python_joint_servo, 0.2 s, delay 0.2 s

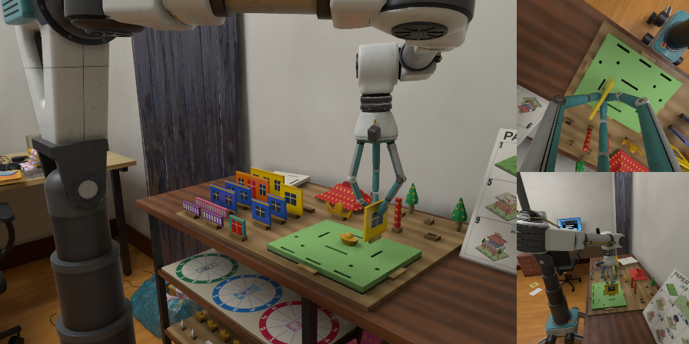R joints 85 61 -99 97 -96 78 124, 492 -312 126, 0 -4 -100, -3 100 -4, 2, tips 0 -10 200, 5 4 199, -5 4 199. Torso joints 462. Base. Camera -210 -776 432, 62 74 -26, 76 -65 -4
arm.servo_j([1.483, 1.072, -1.735, 1.686, -1.680, 1.359, 2.171])
arm.gripper.move(0.002)
arm.move_thumb(0.000, -0.010, 0.200)
arm.move_index(0.005, 0.004, 0.199)
arm.move_middle(-0.005, 0.004, 0.199)
torso.move(0.462)
base.move(0.000, 0.000, 0.000)

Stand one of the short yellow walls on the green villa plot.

arm.servo_j([1.454, 1.070, -1.743, 1.670, -1.698, 1.332, 2.184])
arm.gripper.move(0.000)
arm.move_thumb(0.000, 0.000, 0.196)
arm.move_index(-0.004, -0.004, 0.194)
arm.move_middle(0.003, -0.004, 0.195)
